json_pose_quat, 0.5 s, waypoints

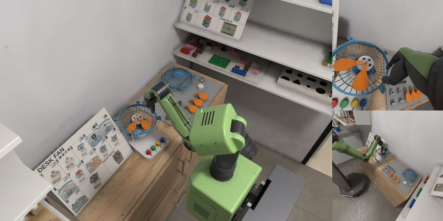R 576 -264 1013, -7 -1 -100, 92 -38 -6, 14, tips 15 26 125, 16 67 126, 6 43 74, -10 40 66. Base. Camera -74 415 2041, 42 -52 -74, -77 -64 1
{"arm": {"position": [0.576, -0.264, 1.013], "rotation": [0.016, -0.829, -0.558, 0.031], "gripper": 0.014, "thumb": [0.015, 0.026, 0.125], "index": [0.016, 0.067, 0.126], "middle": [0.006, 0.043, 0.074], "ring": [-0.010, 0.040, 0.066]}, "base": [0.000, 0.000, 0.000]}

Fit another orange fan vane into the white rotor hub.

{"arm": {"position": [0.563, -0.387, 0.949], "rotation": [0.046, -0.954, -0.295, 0.015], "index": [0.015, 0.066, 0.125], "ring": [-0.010, 0.041, 0.065]}}
